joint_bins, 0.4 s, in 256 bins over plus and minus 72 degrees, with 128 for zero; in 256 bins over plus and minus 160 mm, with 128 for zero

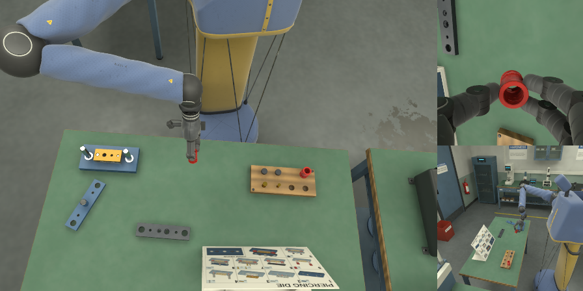R joints 95 52 -124 138 -65 -41 2, 548 -266 186, 36 -2 -93, -91 19 -36, 24, tips 0 -22 176, 15 25 178, -15 24 178. Torso joints 925. Base. Camera 1015 -320 1323, -39 13 -91, 15 99 7

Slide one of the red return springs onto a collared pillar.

134 152 125 128 125 135 105 16 128 128 128 128 128 128 128 128 128 131 128 128 128
